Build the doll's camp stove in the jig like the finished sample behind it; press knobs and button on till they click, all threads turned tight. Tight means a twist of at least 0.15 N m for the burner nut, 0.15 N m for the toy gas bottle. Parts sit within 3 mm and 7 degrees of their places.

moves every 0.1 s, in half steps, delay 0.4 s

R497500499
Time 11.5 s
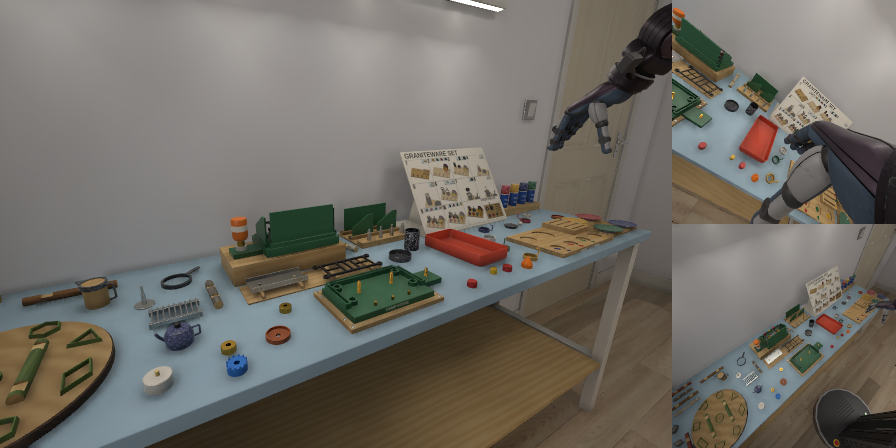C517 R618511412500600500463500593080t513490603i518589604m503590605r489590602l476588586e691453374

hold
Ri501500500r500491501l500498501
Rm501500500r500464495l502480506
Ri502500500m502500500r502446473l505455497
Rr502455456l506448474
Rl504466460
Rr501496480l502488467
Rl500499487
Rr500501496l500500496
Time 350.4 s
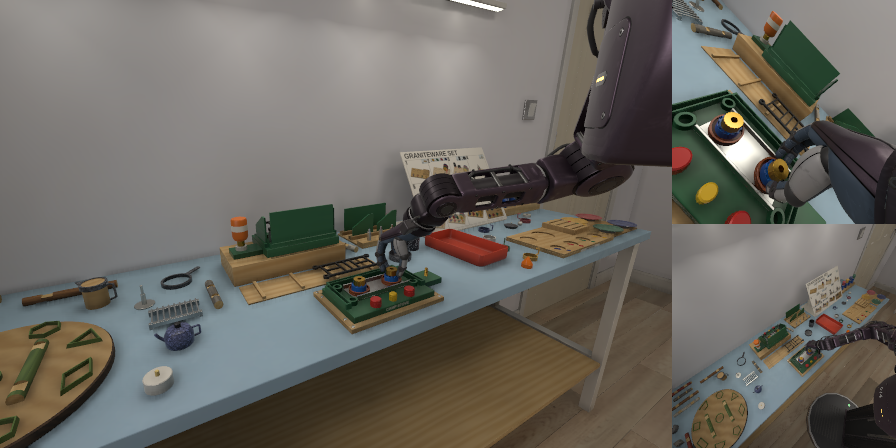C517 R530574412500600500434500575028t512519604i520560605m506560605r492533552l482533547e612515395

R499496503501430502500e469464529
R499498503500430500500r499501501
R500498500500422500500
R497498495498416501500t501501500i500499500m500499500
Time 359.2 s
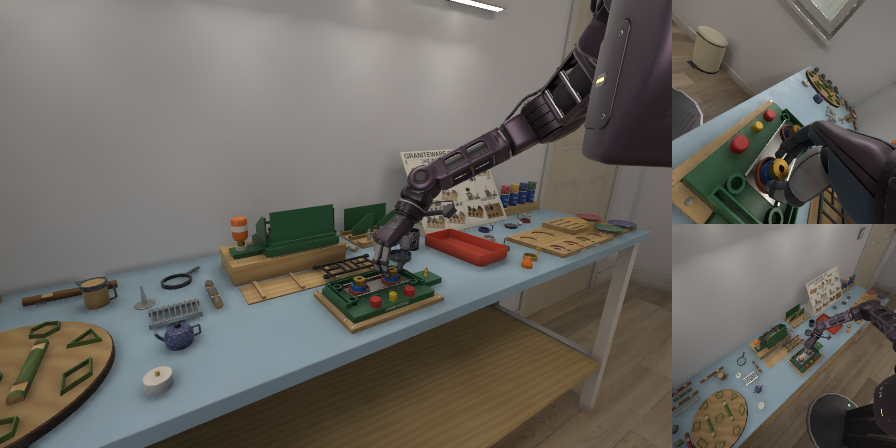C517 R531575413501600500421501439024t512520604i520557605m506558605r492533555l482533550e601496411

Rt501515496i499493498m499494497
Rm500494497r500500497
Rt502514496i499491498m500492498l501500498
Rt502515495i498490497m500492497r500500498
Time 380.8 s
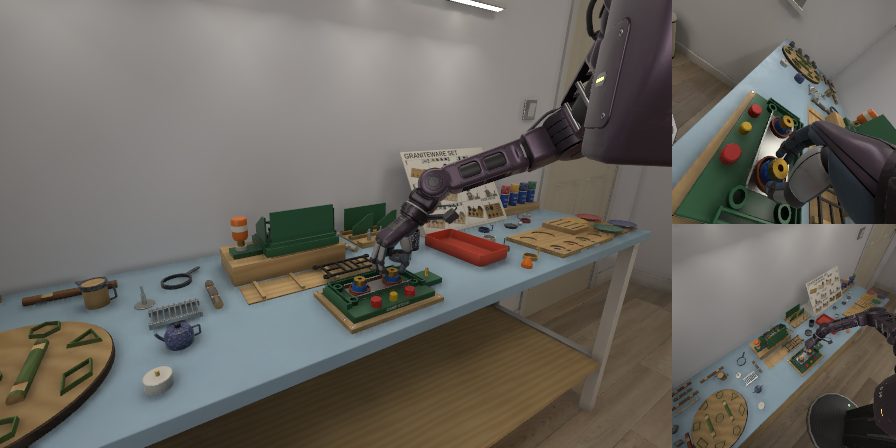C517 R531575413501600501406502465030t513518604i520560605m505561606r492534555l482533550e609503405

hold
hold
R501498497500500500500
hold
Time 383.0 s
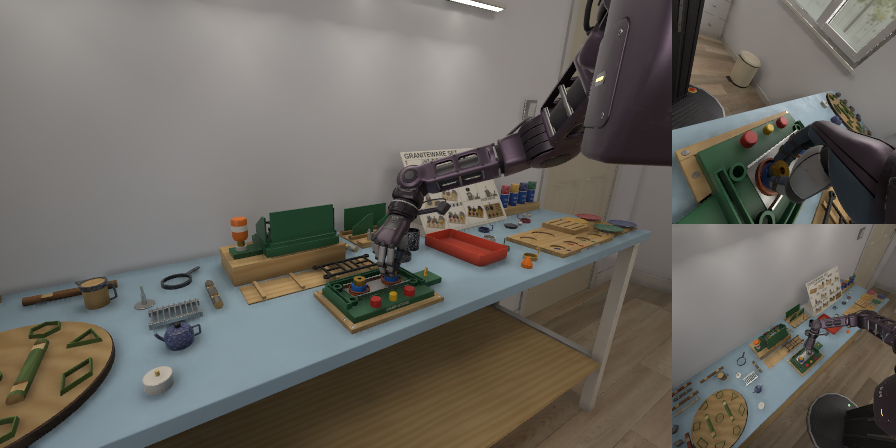C517 R531575413500600500431500427015t511525604i519552605m506555605r492534551l483533546e600507406

R497498502500566500500t515529487i498492497m498480491r500501499
R497498502501566502500t517529487m497479490l500501499
R497500502501566502500
R497498502500566500500t520529486m494478489r499501499
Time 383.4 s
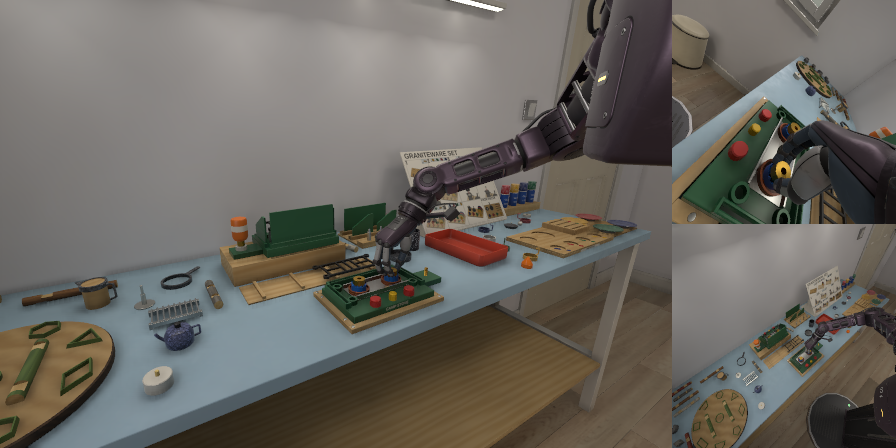C517 R531575412501600500408501462013t505526603i520549604m507556606r492534549l482533544e608503406

R496500505502566499500t510529486i498493497m494475488l500501500
R500502507501566497500t497517491i498490496m494483493
R506502508503568498500t496512494i498487495m495485493r500501499
R509502506502564499500t497512494i498486495m499485493
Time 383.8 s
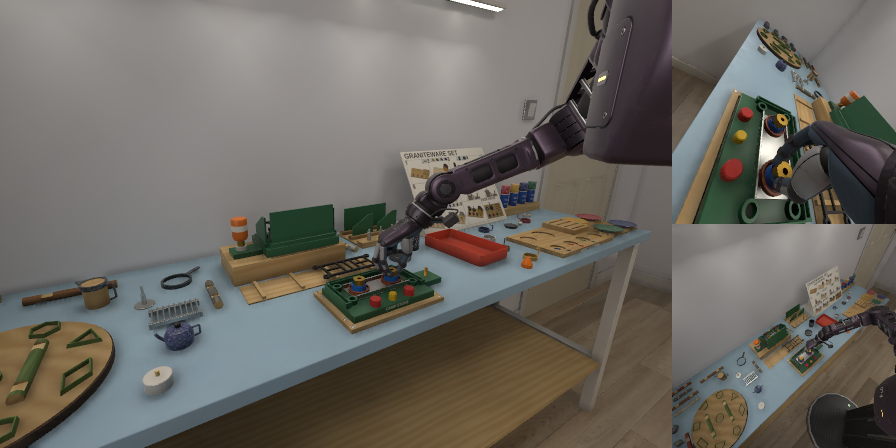C517 R531575411500600499400500502010t512528603i520546603m510556605r492534548l482534543e613501404

R512502504502546496500
Rt498512493i497485494
Rt498510495i498485494m496485493
Rt497505498i498488496m495487495
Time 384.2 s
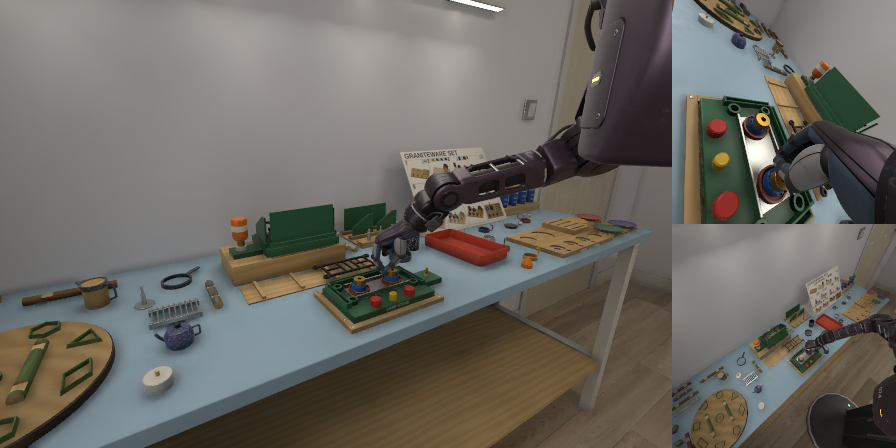C517 R529574411499600499409500541000t518544598i519549604m504550605r491535547l482535543e615511397

Rt496502500i498490497m496489496
R508506497t495496502i498493498m498491497
R498506494t496494503i499494499m499493497
R493506490t496493503i499496499m499494497r500500501
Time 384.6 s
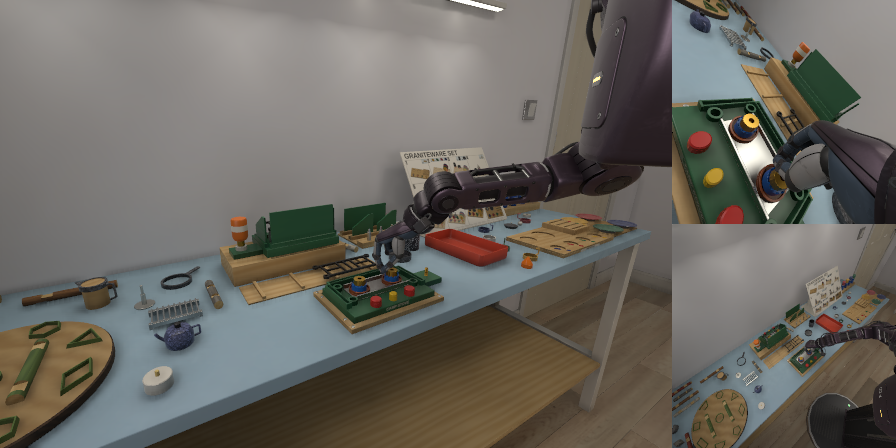C517 R529574412499600499419499558000t519545598i520549605m509550605r492536547l482535543e615517392

Rt495487503i499503499m499501498r500499503l500500502
Rt496481503i501510499m500509499r500498507l501497504
Rt496480503i501513500m500511500r500499505l501498506
R503502498t496481503i500510501m500509501
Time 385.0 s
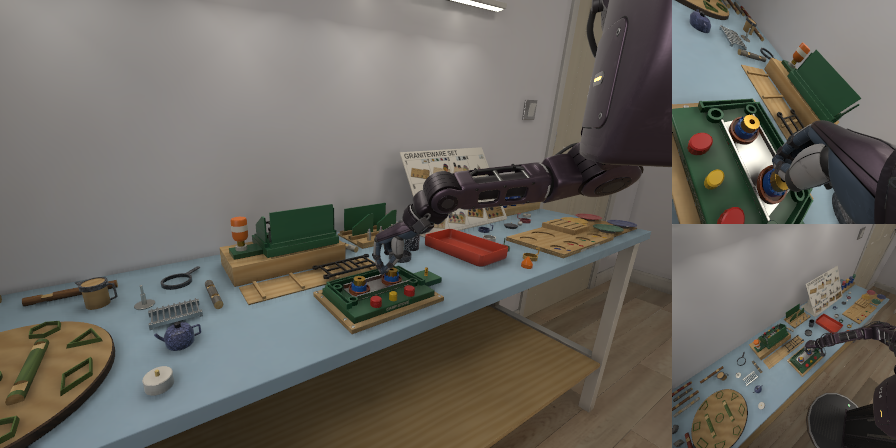C517 R528574411499600500419500559000t517541601i520548606m506550606r492536547l482535543e613518391

Rt498491501r500500502l500500503
Rt500497500r500499502
Rt500501500r500500502
hold
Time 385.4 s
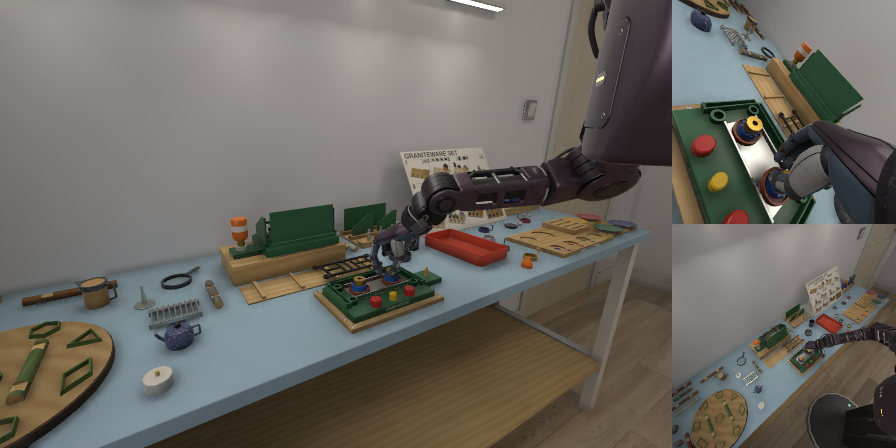C517 R528574411500600500419500559018t514525604i520556605m505556605r492534552l482533547e613519391

Rt500501500r500500501
hold
hold
hold
hold
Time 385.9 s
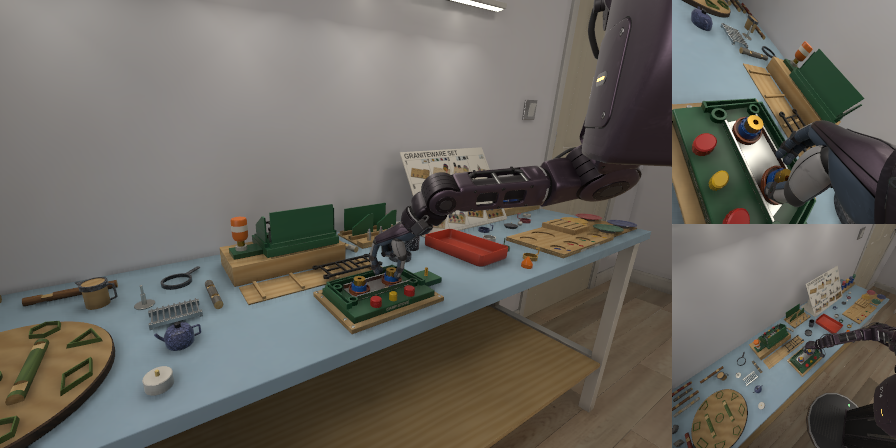C517 R528575411500600500419500559029t512518605i520561606m505560605r492534555l482533550e613519391

R502500499500476500500
R507502503500430500500
R512500507500402500500
R513498513501402502500
R512498514500416500500
R511498512500422500500
R505498507500418500500
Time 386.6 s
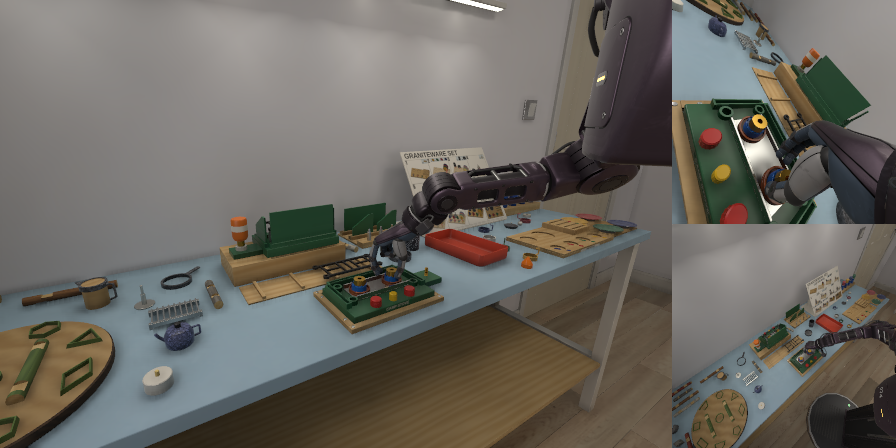C517 R528575410501600500410501544029t512518605i520561606m505560605r492534556l482533550e614514395

R500498500498412501500
R497496495498402501500
R497496495498390501500e430532507
R498498497499394503500
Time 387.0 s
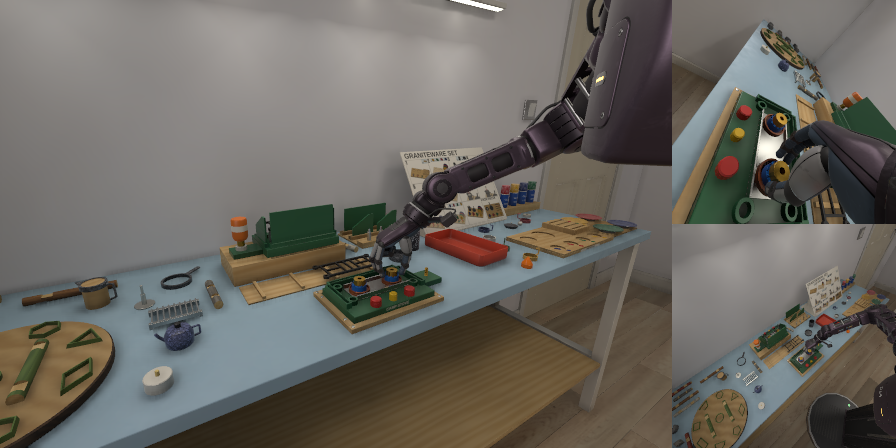C517 R531575413501600500401501487029t512518605i520561606m505560605r492534556l482533550e610499407

R496498498498430501500
Re475500505
R501498497502494499500
hold
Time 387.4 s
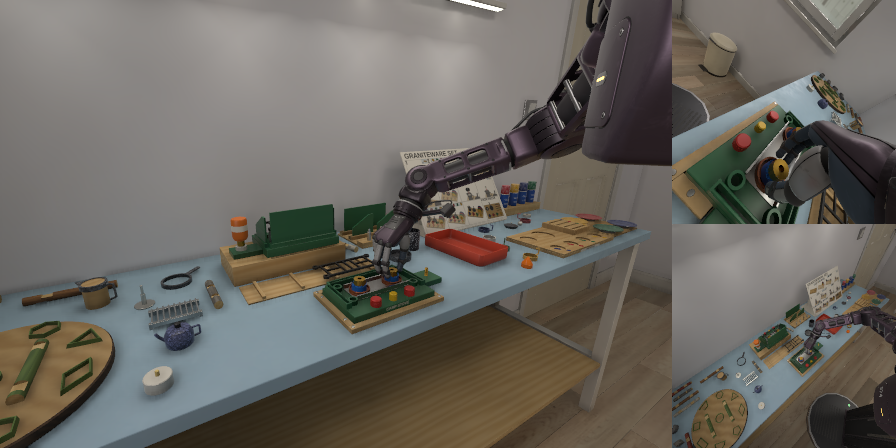C517 R531575413501600500426501433029t512518605i520561606m505560605r492534556l482533550e601503408

hold
hold
R502500499t500510500i500489500m500490500
R503500501t500505499i500497499m500498499
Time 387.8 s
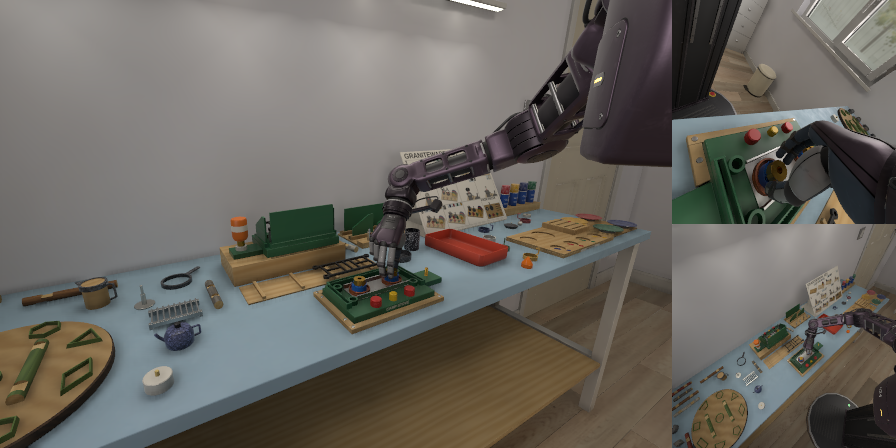C517 R531575413500600500450500413029t512518605i520561606m505560605r492534556l482533550e594505409

R503500501t501516496i499492498m500493497r500500498l500500499
Rt503525491i499489496m499489495l500500498
Rt504530487i498484495m499484494r500500497
Rl501500498
